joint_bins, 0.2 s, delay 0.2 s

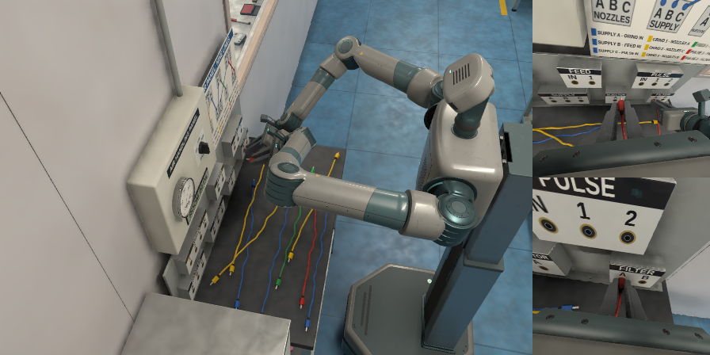R joints 87 42 -123 93 25 -41 -85, 782 -305 80, 70 1 -71, 1 -100 0, 15. L joints 99 5 -114 102 43 -67 -57, 693 -110 240, 71 -18 -69, 1 -97 26, 16. Torso joints 786. Base. Camera 325 1038 1515, 18 -63 -75, -97 -23 -4

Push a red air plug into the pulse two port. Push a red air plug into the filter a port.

128 128 128 128 128 128 128 61 128 128 128 127 128 128 128 1 128 128 128 128
